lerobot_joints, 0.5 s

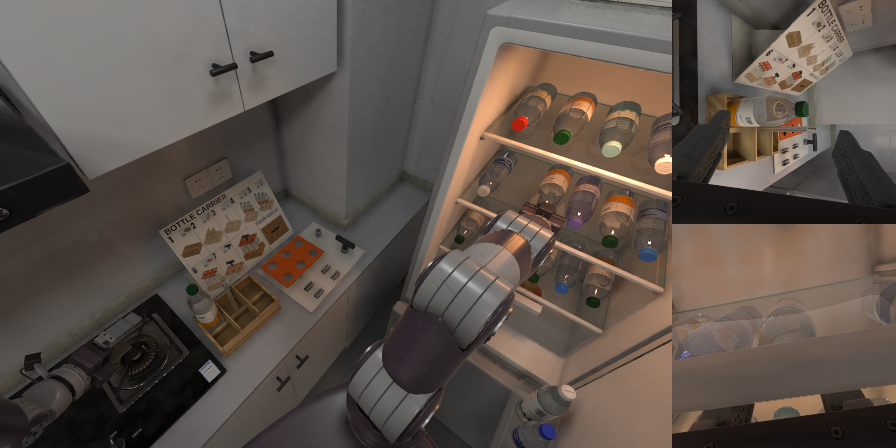R joints 84 37 51 49 -12 -42 8, 159 -870 1215, 23 -97 -9, 97 23 0, 52. L joints 21 39 40 85 -76 -60 -99, 539 168 1079, 61 -67 -43, -6 -58 82, 94. Torso joints 889. Base. Head -36 46. Camera 7 -49 1766, 56 -41 -72, -59 -81 0
{"right_j1.pos": 84.3, "right_j2.pos": 37.1, "right_j3.pos": 51.0, "right_j4.pos": 48.6, "right_j5.pos": -11.5, "right_j6.pos": -42.1, "right_j7.pos": 8.0, "right_grip.pos": 55, "left_j1.pos": 20.7, "left_j2.pos": 39.5, "left_j3.pos": 40.2, "left_j4.pos": 85.4, "left_j5.pos": -76.0, "left_j6.pos": -59.9, "left_j7.pos": -99.3, "left_grip.pos": 100, "t1.pos": 888.6, "forward.pos": 0.0, "left.pos": 0.0, "turn_left.pos": 0.0, "pan.pos": -36.1, "tilt.pos": 46.0}

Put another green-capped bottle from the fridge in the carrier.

{"right_j1.pos": 84.2, "right_j2.pos": 37.4, "right_j3.pos": 51.0, "right_j4.pos": 48.4, "right_j5.pos": -11.1, "right_j6.pos": -42.3, "right_j7.pos": 7.7, "right_grip.pos": 29, "left_j1.pos": 20.6, "left_j2.pos": 39.4, "left_j3.pos": 40.2, "left_j4.pos": 85.4, "left_j5.pos": -76.0, "left_j6.pos": -59.9, "left_j7.pos": -99.3, "left_grip.pos": 100, "t1.pos": 888.6, "forward.pos": 0.0, "left.pos": -0.1, "turn_left.pos": 0.0, "pan.pos": -35.9, "tilt.pos": 46.0}
